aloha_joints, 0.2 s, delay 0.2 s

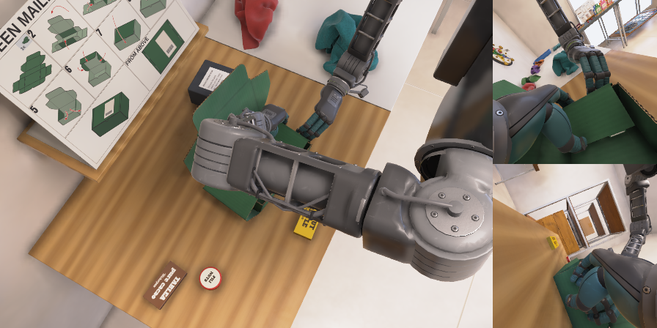R joints 56 41 -133 81 -134 -47 149, 337 -112 44, 43 57 -71, -29 82 49, 25, tips 15 27 124, 21 67 125, 4 67 125, -13 68 122. L joints 77 2 -143 73 22 9 57, 414 -63 53, 1 -5 -100, 2 100 -5, 51, tips 15 -15 124, 24 -81 126, 7 -82 125, -10 -41 61. Torso joints 551. Base. Camera 161 483 1138, 23 -36 -91, -88 -47 -4
[1.349, 0.040, -2.494, 1.281, 0.392, 0.158, 0.997, 0.54, 0.015, -0.015, 0.124, 0.024, -0.081, 0.126, 0.007, -0.082, 0.125, -0.010, -0.041, 0.061, 0.971, 0.713, -2.325, 1.422, -2.339, -0.819, 2.607, 0.26, 0.015, 0.027, 0.124, 0.021, 0.067, 0.125, 0.004, 0.067, 0.125, -0.013, 0.068, 0.122, 0.551, 0.000, 0.000, 0.000]

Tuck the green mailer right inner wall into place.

[1.338, 0.035, -2.497, 1.265, 0.392, 0.171, 0.998, 0.38, 0.015, -0.021, 0.124, 0.023, -0.079, 0.125, 0.007, -0.079, 0.125, -0.010, -0.041, 0.062, 1.026, 0.793, -2.358, 1.509, -2.359, -0.814, 2.616, 0.30, 0.015, 0.025, 0.124, 0.021, 0.068, 0.125, 0.004, 0.070, 0.125, -0.013, 0.069, 0.122, 0.551, 0.000, 0.000, 0.000]
